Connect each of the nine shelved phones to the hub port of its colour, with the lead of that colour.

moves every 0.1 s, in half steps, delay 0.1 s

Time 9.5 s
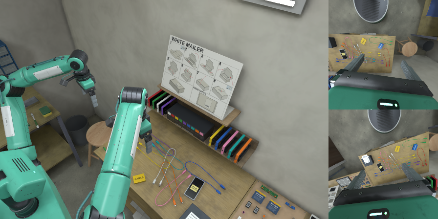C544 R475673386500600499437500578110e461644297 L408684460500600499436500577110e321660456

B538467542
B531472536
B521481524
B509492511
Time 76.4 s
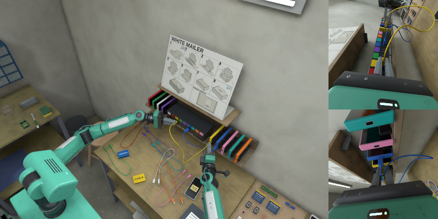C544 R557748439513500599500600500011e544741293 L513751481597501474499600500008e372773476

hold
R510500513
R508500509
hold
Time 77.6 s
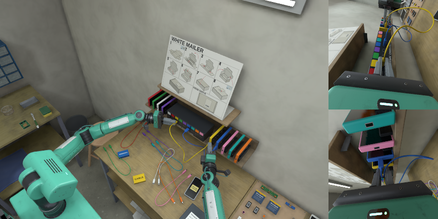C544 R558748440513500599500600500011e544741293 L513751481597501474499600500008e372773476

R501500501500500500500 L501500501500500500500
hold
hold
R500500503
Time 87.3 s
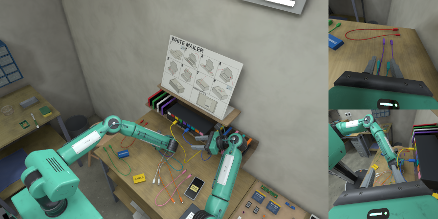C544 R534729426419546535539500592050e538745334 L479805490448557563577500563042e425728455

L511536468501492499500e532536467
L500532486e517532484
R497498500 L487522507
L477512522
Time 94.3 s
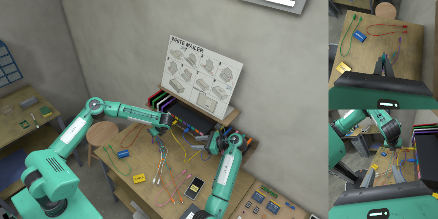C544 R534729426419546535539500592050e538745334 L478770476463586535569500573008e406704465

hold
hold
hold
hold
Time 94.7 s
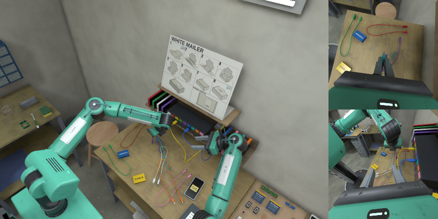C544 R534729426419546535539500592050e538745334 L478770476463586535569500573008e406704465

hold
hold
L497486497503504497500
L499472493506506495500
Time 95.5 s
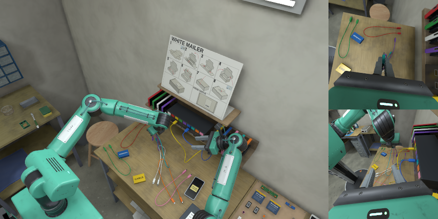C544 R534729426419546535539500592050e538745334 L478760474471585544573490567008e403697464

L502396476527522488500e478438477
L502394476527520488500e477442475
L502394476527520485500e475444474
L502394473527520485500e474446472
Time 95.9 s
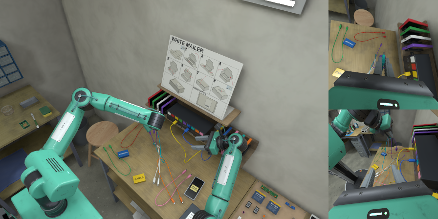C544 R534729426419546535539500592050e538745334 L479737469487576564581470551008e397682459

L502392473529520487500e474448472
L502394473527522488500e474454472
L504398475524520488500e472458474
L502402476523518486500e474464475
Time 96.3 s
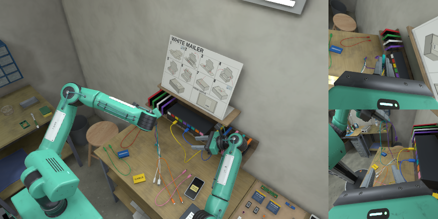C544 R534729426419546535539500592050e537745334 L481713463506560579583452529008e390669452

L500414483519514491500e479470478
L497426489511508495500
L499436493506504497500
L497442497
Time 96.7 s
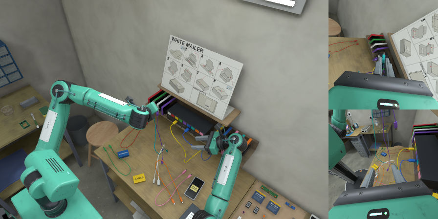C544 R534729426419546535539500592050e537745334 L482694459519548585581443514008e384662447

L497438500
L497428500
L496414498e498480474
L496404498e498476469
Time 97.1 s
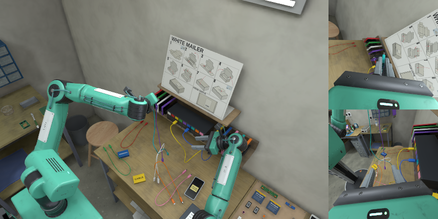C544 R534729426419546535539500592050e537745334 L482680459520548586581443513008e383659444

L496396498e504478469
R496498498 L496392498e509482466
R491500503 L496392498e514484462
R483502505 L496392498503502500500e521484458
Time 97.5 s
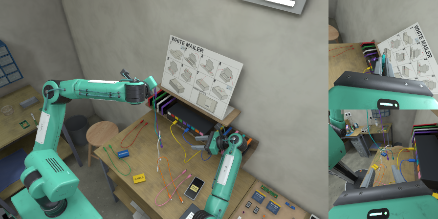C544 R534729426419546535539500592050e537745334 L482658459519548585581443514008e383653436

R467508512 L496390498e525484454
R450514520 L496390498e534486449
R431520526 L496396498e543492446
R426524529 L497406500e548498443
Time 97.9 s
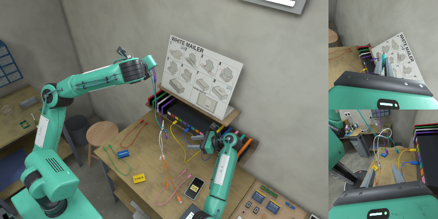C544 R527731429419546535539500592050e537748335 L482634459520548585581443513008e388649425

R436520525 L496424501
R451514518 L494444500
R471506511 L496470501
L497490500
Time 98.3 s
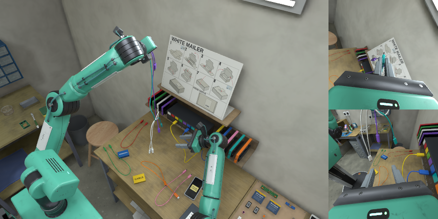C544 R514736435419547535540500592050e535753336 L482617459520548585581443513008e398649414

L496498501
hold
hold
hold
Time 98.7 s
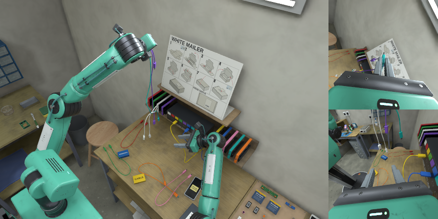C544 R513736435419547535540500592050e535754337 L482616459520547586581443513008e399649413

L496500498
hold
hold
hold
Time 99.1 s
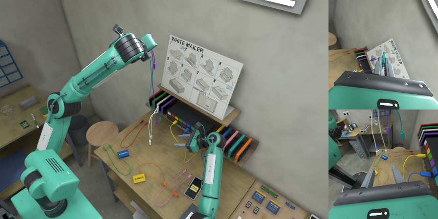C544 R513736435419546535540500592050e535754337 L482616459520547586581443513008e398649413

hold
hold
hold
hold
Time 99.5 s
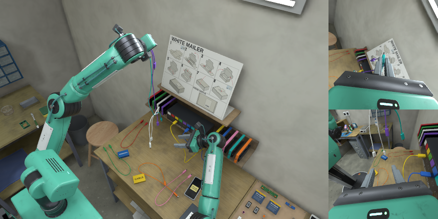C544 R513736435419546535540500592050e535754337 L482616459520547586581443513008e398649413

hold
hold
hold
hold
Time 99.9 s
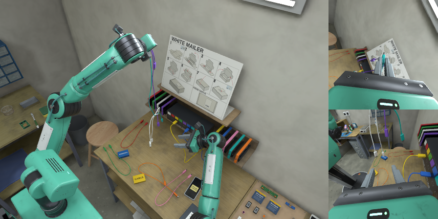C544 R513736435419546535540500592050e535754337 L482616459520547586581443513008e398649413

hold
hold
hold
hold
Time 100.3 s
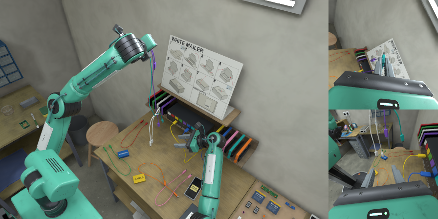C544 R513736435419546535540500592050e535754337 L482616459520547586581443513008e398649413

hold
hold
hold
hold
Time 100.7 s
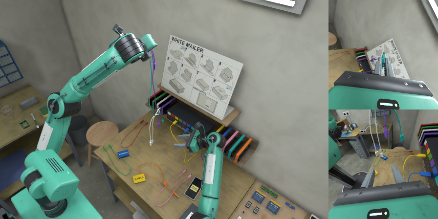C544 R513736435419546535540500592050e535754337 L482616459520547586581443513008e398649413

hold
hold
hold
hold
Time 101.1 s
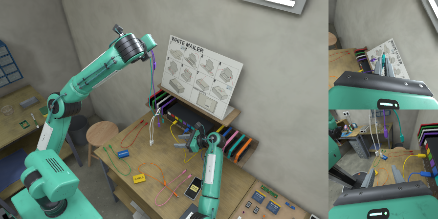C544 R513736435419546535540500592050e535754337 L482616459520547586581443513008e398649413

hold
hold
hold
L493498498
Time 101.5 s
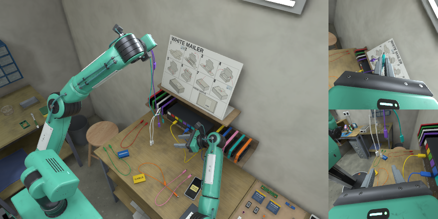C544 R513736435419546535540500592050e535754337 L482616459520547586581443513008e398649413

hold
hold
hold
hold
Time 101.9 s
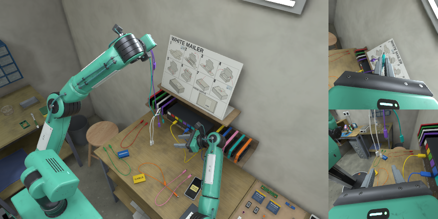C544 R513736435419546535540500592050e535754337 L481616459520547586581443513008e398649413

hold
hold
hold
hold
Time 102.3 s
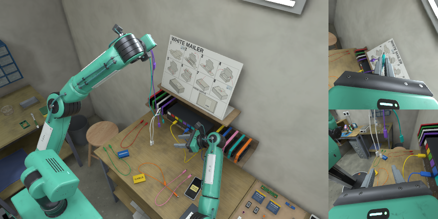C544 R513736435419546535540500592050e535754337 L481616459520547586581443513008e398649413

hold
hold
hold
hold
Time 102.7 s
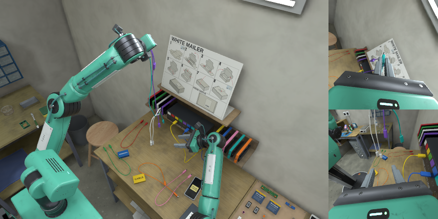C544 R513736435419546535540500592050e535754337 L481616459520547586581443513009e398649413

hold
hold
hold
hold
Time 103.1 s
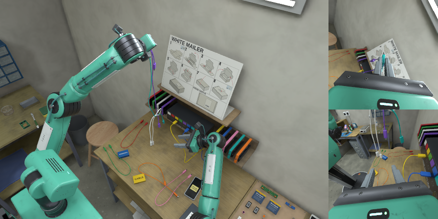C544 R513736435419546535540500592050e535754337 L481616459520547586581443513009e398649413

hold
hold
hold
hold
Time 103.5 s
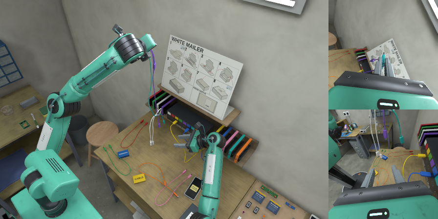C544 R513736435419546535540500592050e535754337 L481616459520547586581443513009e398649413

hold
hold
hold
hold
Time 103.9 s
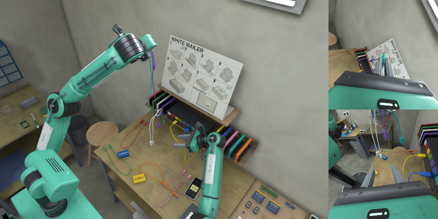C544 R513736435419546535540500592050e535754337 L481616459520547586581443513008e398649413

hold
hold
hold
hold
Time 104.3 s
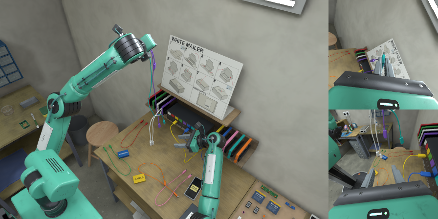C544 R513736435419546535540500592050e535754337 L481616459520547586581443513009e398649413

hold
hold
hold
hold
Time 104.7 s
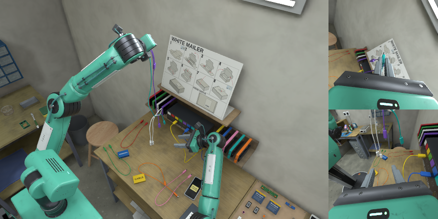C544 R513736435419546535540500592050e535754337 L481616459520547586581443513009e398649413

hold
hold
hold
hold
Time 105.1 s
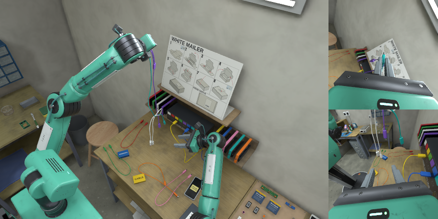C544 R513736435419546535540500592050e535754337 L481616459520547586581443513009e398649413

hold
hold
hold
hold
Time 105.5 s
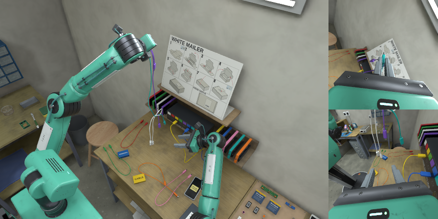C544 R513736435419546535540500592050e535754337 L481616459520547586581443513009e398649413

hold
hold
hold
hold
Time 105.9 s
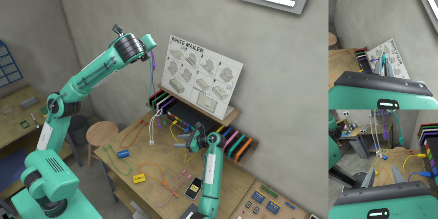C544 R513736435419546535540500592050e535754337 L481616459520547586581443513008e398649413

hold
hold
hold
hold
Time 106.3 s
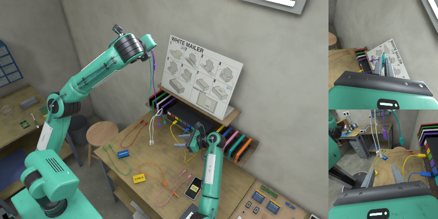C544 R513736435419546535540500592050e535754337 L481616459520547586581443513008e398649413

hold
hold
hold
hold
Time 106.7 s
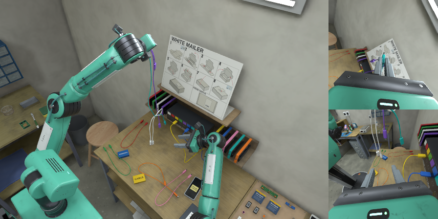C544 R513736435419546535540500592050e535754337 L481616459520547586581443513008e398649413

hold
hold
hold
hold
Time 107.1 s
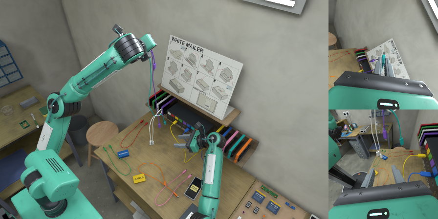C544 R513736435419546535540500592050e535754337 L481616459520547586581443512009e398649413

hold
hold
hold
hold
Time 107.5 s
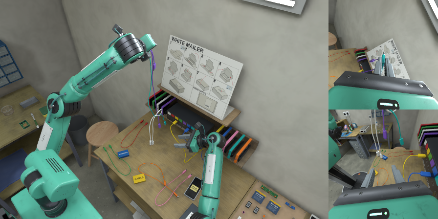C544 R513736435419546535540500592050e535754337 L481616459520547586581443512009e398649413

hold
hold
hold
hold
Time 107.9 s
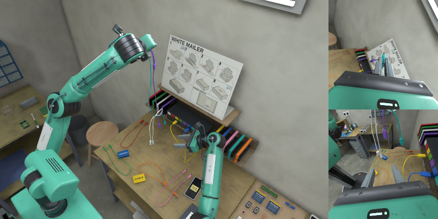C544 R513736435419546535540500592050e535754337 L481616459520547586581443513008e398649413

hold
R483500500500500500510
R463502499503500503500
R436506497503500506500
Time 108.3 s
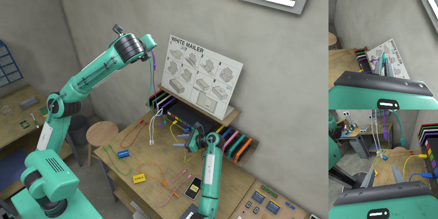C544 R511737435418546535539500592060e535754336 L481616459520547586581443513008e398649413

R417508496503500509500
R405510499504500510500
R404512503505500509500
R409518512503500506500
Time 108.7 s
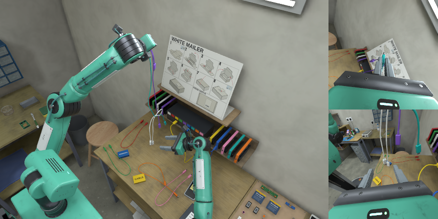C544 R493739435416540536540500592060e534762335 L481616459520547586581443512009e398649413

R416524519501500504500
R421528525
R429526526500500500460
R441522522500500500460
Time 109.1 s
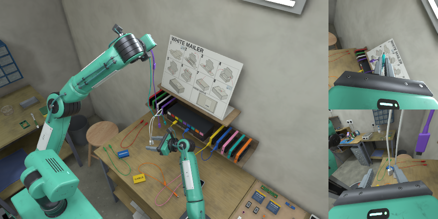C544 R475745440415537537540500592060e530769338 L481616459520547586581443513009e398649413

R457516519500500500460
R476508509500500500461
R490502504
hold
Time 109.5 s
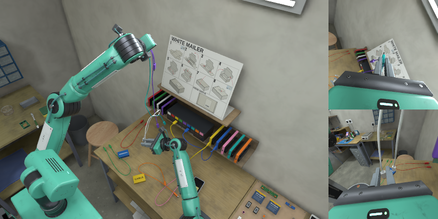C544 R467748443415537537540500592016e527771342 L481616459520547586581443513008e398649413

hold
hold
hold
hold
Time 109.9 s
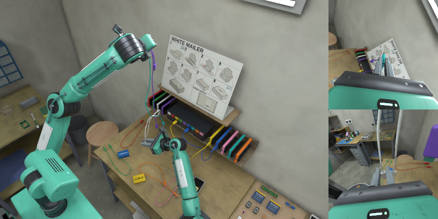C544 R467748443415537537540500592016e527771342 L481616459520547586581443513008e398649413

R499508499500500497500 L497496500
R500520500499500496500 L497494500
R506536503497500494500 L497494497
R508550506497500491500 L497494497
